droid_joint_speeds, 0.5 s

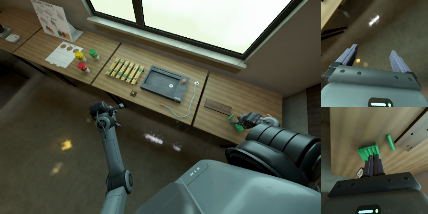R joints -53 13 53 101 -50 -52 120, -14 -628 96, -10 -30 -95, 96 -29 -1, 6. L joints 18 -4 -16 87 6 -105 84, 520 116 201, 0 -2 -100, -96 28 -1, 94. Torso joints 609. Base. Camera 204 -31 915, 28 -20 -94, -57 -82 0

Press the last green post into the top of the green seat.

[-0.02, -0.16, 0.09, -0.05, 0.13, -0.04, 0.04, 1.00, 0.00, 0.00, 0.00, 0.00, 0.00, -0.01, 0.00, 0.00, -0.002, 0.000, 0.000, 0.000]
